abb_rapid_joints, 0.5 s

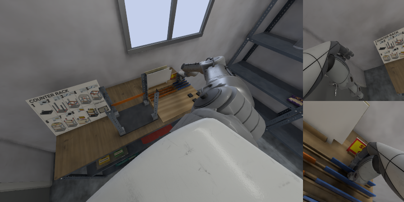R joints 30 71 -67 43 137 -18 -39, 517 -796 864, 3 -1 -100, 96 -26 3, 7, tips 16 38 134, 25 61 136, 7 62 136, -11 64 131. L joints 44 95 -8 120 90 -87 42, 536 440 1434, 0 0 -100, -100 0 0, 104, tips 9 10 133, 25 -112 135, 7 -113 135, -11 -113 131. Torso joints 901. Base. Head -42 53. Camera 110 -50 1591, 44 -40 -80, -67 -74 0
T_ROB_R: MoveAbsJ [30.4,70.7,-66.9,43.5,136.6,-18.1,-38.8], vmax, fine, tool0;
T_ROB_R: g_MoveTo 7.2;
T_ROB_R: Set_thumb [16.5,38.0,134.2];
T_ROB_R: Set_index [24.5,61.2,135.9];
T_ROB_R: Set_middle [6.7,61.6,135.7];
T_ROB_R: Set_ring [-11.1,63.9,130.9];
T_ROB_L: MoveAbsJ [43.7,95.3,-8.1,120.3,90.1,-86.7,42.0], vmax, fine, tool0;
T_ROB_L: g_MoveTo 103.7;
T_ROB_L: Set_thumb [8.8,9.9,133.1];
T_ROB_L: Set_index [24.9,-112.5,134.8];
T_ROB_L: Set_middle [6.5,-112.6,135.3];
T_ROB_L: Set_ring [-11.3,-113.2,131.3];
Set_torso [900.7];
Set_base [0.0,0.0,0.0];
Set_head [-41.9,53.1];

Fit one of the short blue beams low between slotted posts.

T_ROB_R: g_MoveTo 0.0;
T_ROB_R: Set_thumb [17.3,44.1,132.9];
T_ROB_R: Set_index [24.4,54.6,134.4];
T_ROB_R: Set_middle [6.8,56.8,134.5];
T_ROB_R: Set_ring [-11.1,54.2,130.9];
Set_base [0.0,-0.1,0.0];
